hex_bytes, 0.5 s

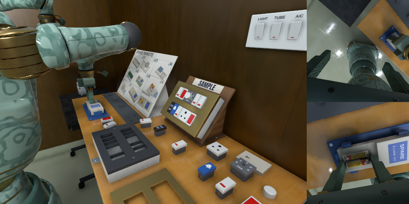R -316 305 763, 0 100 -1, 50 0 -86, 54. L -488 72 836, 0 100 0, 87 0 -50, 110. Base. Camera 350, 0 38 92, 100 0 0

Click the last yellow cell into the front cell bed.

7F87FF7D98008008008C9800800800800800800000800800800
